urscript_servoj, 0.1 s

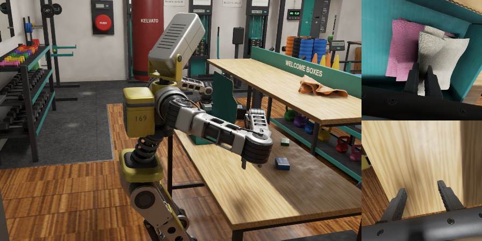R joints 75 52 -81 122 -99 92 -21, 366 -184 131, 0 0 -100, 100 0 0, 59. L joints 61 80 -75 84 71 -78 8, 395 566 78, 0 26 -97, 0 97 26, 12. Torso joints 385. Base. Camera -219 -1322 750, 23 92 -33, 97 -24 2
servoj([1.3109, 0.9078, -1.4129, 2.1213, -1.7324, 1.6126, -0.3714]) # right
rq_move(117) # right
servoj([1.0722, 1.3906, -1.3116, 1.4657, 1.2378, -1.3619, 0.1340]) # left
rq_move(228) # left
set_torso([0.385])
set_base([0.000, 0.000, 0.0000])

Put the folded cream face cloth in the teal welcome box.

servoj([1.0457, 1.3775, -1.3215, 1.4877, 1.2295, -1.3346, 0.1780]) # left
rq_move(240) # left
set_base([0.000, 0.000, -0.0001])
